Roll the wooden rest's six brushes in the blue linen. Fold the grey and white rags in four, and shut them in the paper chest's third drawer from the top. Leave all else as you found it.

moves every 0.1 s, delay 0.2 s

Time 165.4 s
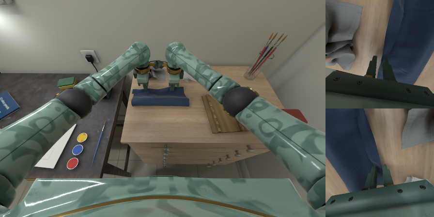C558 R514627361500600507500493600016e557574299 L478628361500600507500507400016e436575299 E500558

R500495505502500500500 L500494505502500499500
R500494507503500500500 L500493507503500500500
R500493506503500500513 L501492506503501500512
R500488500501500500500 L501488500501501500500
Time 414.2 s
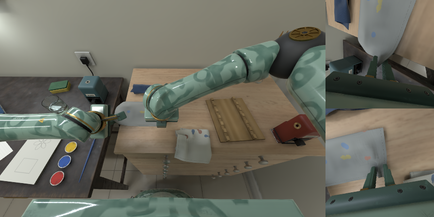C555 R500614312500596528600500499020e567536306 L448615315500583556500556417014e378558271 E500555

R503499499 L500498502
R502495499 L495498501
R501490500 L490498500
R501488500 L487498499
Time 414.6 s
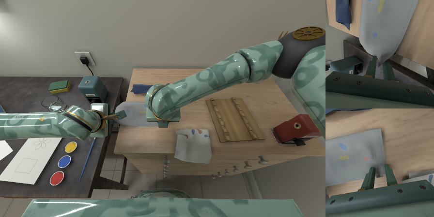C555 R501614312500596528600500499027e568536306 L448614316500583556500556417018e378558271 E500555

R500487500 L487499499
R500487500 L488499499
R501488499 L488498500499500499505
R505488500 L490499500495497495500
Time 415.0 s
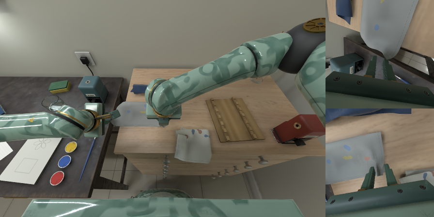C555 R501609312500596528600500499027e569532306 L442614316500583556500556417018e374555267 E500555

R509488499 L493499500491493491507
R512488500 L495499501489491489500
R512488500e514494497 L495499501488491489505
R512488500e514495497 L495498501488491488500
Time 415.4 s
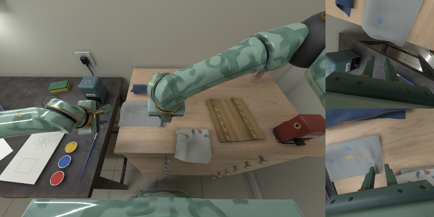C555 R504604312500596528600500499027e571528305 L439613316504587549510548413027e371552262 E500555

R511488499 L496498500489491488504
R511488499 L495498500489492488500e496492493
R511487500 L495498501489492488505e497491495
R512487500 L495498500488491489500
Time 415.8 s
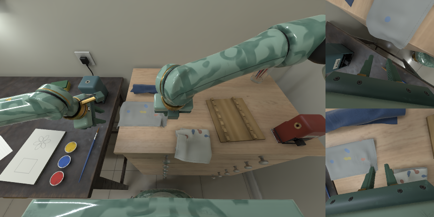C555 R509599312500596528600500499027e577525304 L437613316514593534528530409036e369549259 E500555

R513488500 L497498500488491489500
R517490499500498500500 L499499501488491488500
R522492499500497500503 L501501501488491487503
R525494498499496500500 L502502500488491488500
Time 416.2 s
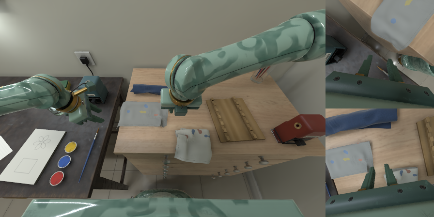C555 R514594312500596528600500499027e583522302 L435612317526594521543508410041e368546258 E500555

R525494499499496500500 L502502501488491488500
R525493499500496500500 L502502501488491488500
R525493499500496500500 L502502501488491488504
R525493499500495499500 L502502500488491488500
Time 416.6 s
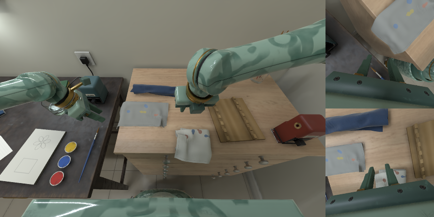C555 R524591312498596527600501505030e594521297 L435613317541591509554484417044e368546258 E500555

R525493499500495499503 L502502501488491488500
R525493499500496500500 L502502501488491487500
R525494499500496500500 L502501501488491487503
R525494499499496500500 L502500502488491488500
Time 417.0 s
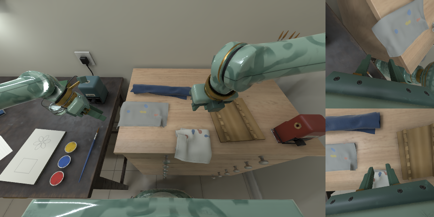C555 R535588312496596527599500512033e606522290 L436614318556583500559460430048e369548259 E500555

R525493499499496500500 L502500502488491488500
R525493499500496500500 L502501502488490488500
R525493499500496499504 L501501502488490488504
R525493499500496499500 L501501502488491488500
